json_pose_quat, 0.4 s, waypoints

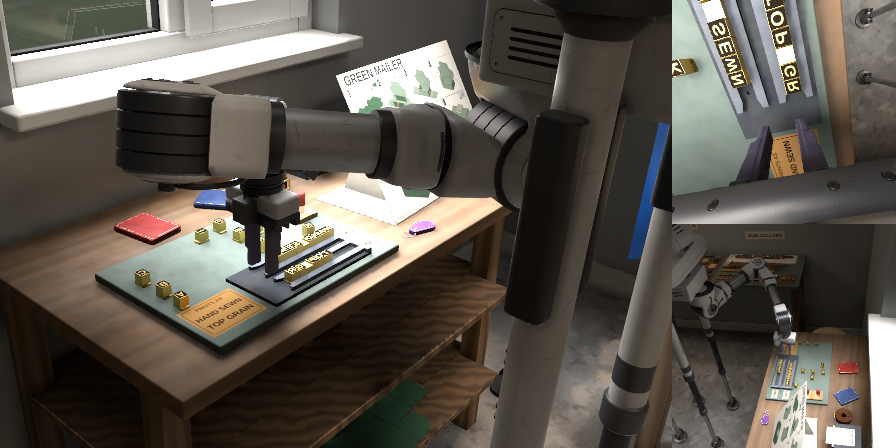R 629 17 71, 1 0 -100, -100 -2 -1, 28. Base. Camera -117 678 618, 60 -67 -44, -73 -68 3
{"arm": {"position": [0.629, 0.017, 0.071], "rotation": [0.002, -0.716, 0.698, -0.002], "gripper": 0.028}, "base": [0.000, 0.000, 0.000]}

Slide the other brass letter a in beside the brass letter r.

{"arm": {"position": [0.680, 0.131, 0.065], "rotation": [-0.001, -0.697, 0.717, -0.003]}}
